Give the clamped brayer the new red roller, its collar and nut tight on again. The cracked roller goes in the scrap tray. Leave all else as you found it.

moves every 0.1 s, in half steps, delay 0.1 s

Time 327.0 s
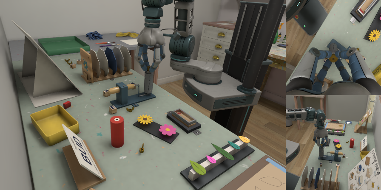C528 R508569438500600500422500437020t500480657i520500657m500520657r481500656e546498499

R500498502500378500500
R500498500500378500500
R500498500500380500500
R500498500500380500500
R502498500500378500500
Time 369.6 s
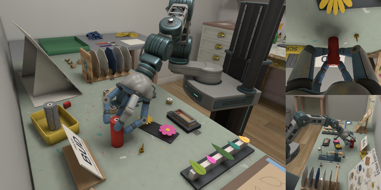C528 R484586361457573446522451416041t500469657i531500657m500529657r471500656e537514459

R500476502t500511496r516500494
R502452504i483500493r514500494
R509428517m500484493r514500495
R514414531502498500500
R520422558502496500500
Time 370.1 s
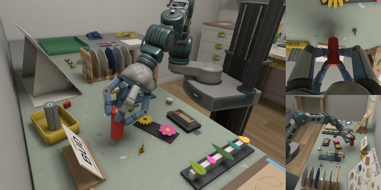C528 R484577362457572446522451416039t500470656i530500657m500528656r473500656e538511462

R526442580502496498500
R529456594502494498500
R529464598502492498500
R529468600502494498500
R531468602504494498500
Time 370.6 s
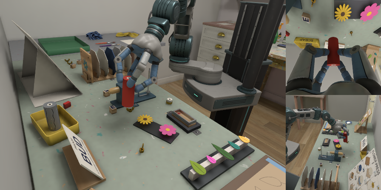C528 R492560386460574445526452416039t500470656i530500657m500528656r473500656e546499490

R533468601504492498500
R531468600502492498500
R529468600502492498500
R531468600504492496500
R531470600504494496500
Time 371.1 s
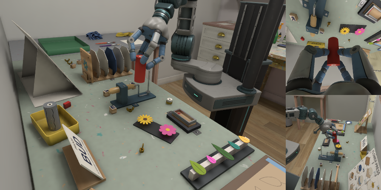C528 R500552413464575444532453417039t500470656i530500657m500528656r473500656e556496516

R531470598502494498500e561500578
R529478596502492498500
R528490588502492498500
R516516555
R506530523
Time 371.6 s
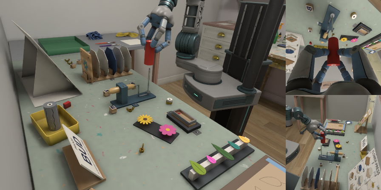C528 R508547437468576443536454419039t500470656i530500657m500528656r473500656e571497533

R500524504
R500510502
hold
hold
R498504496502500498500t500510497i482499493m501484493r513499495
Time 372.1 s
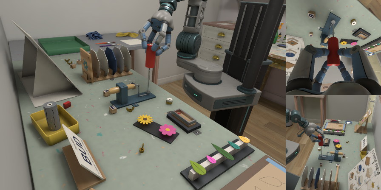C528 R508551439469576444536454419039t500470656i530500657m500528656r473500656e572497533

R496508496502500496500
R496510496
R500510498
R502510500
R500510500
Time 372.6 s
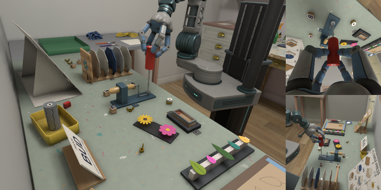C528 R508553438470577444535455418039t500470657i530500657m500528656r473500656e570497532

Rt500510496i482499492m501484493r513499495
Ri482499492m501484493r513499495
Ri482499492m501484493r513499495
Ri482499492m501484493r513499495
R500502500i482499492m501484493r513499495
R500520500i482499492m501484493r513499495
R500542502i482499492m501484493r513498495
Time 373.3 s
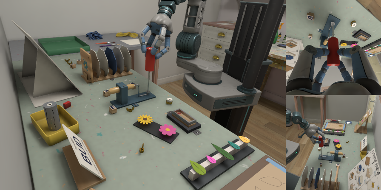C528 R508555438470577444535455418039t500470657i530500657m500528656r473500656e570497532

R500556502i482498492m501484493r513498495
R502558500i482498492m501484493r513498495
R502558500i482498492m501484493r513498495
R500558500i482498492m501484493r513498495
R500556502i482498492m501484493r513498495
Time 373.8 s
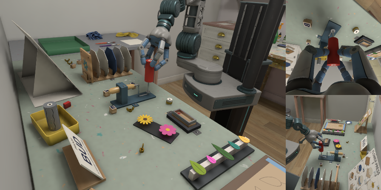C528 R508570438470577444535455418039t500470657i530500657m500528656r473500656e568496529

R500550502i482498492m501484493r513498495
R500536500i482498492m501484493r513498495
R500524500i482498492m501484493r513498495
Ri482498492m501484493r513498495
R502502502i482498492m501484493r513498495
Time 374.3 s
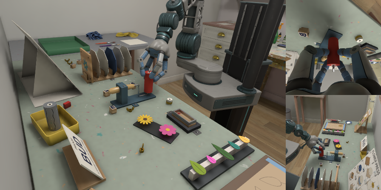C528 R508580438470577444535455418039t500470656i529500657m500528656r473500656e566496526

R502502502500500500500i482498492m501484493r513498495
Ri482498492m501484493r513498495
R500502500t500508497i487498494m501488495r510498496
Rt500503499i495499499m500496499r503499499
Rt500499500i501500500m500501500r499500500
Rt500497500i503500500m500503500r497500500
Rt500495500i505500500m500505500r495500500
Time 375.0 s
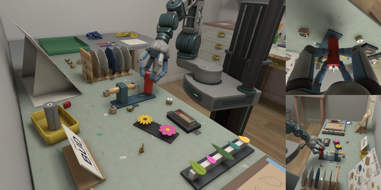C528 R508580438470577444535454418043t500468657i531500657m500530657r471500656e566496526

Rt500493500i507500500m500508500r492500500
Rt500495501r493500501
hold
R500496500
R502478504
